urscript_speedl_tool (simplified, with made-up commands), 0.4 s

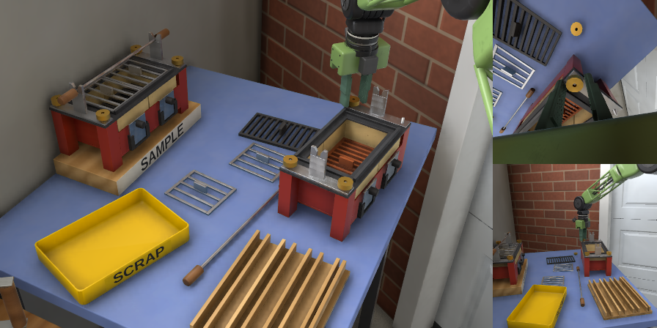R 238 672 1107, 0 100 0, 93 0 36, 33. Base. Camera 797, 1 60 80, 100 -1 0

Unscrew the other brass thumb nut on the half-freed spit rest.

speedl(in_tool([0.000, 0.000, 0.000, 0.00, 0.00, 0.01]), a=5)
rq_move(254)
set_base([0.000, 0.000, 0.000])
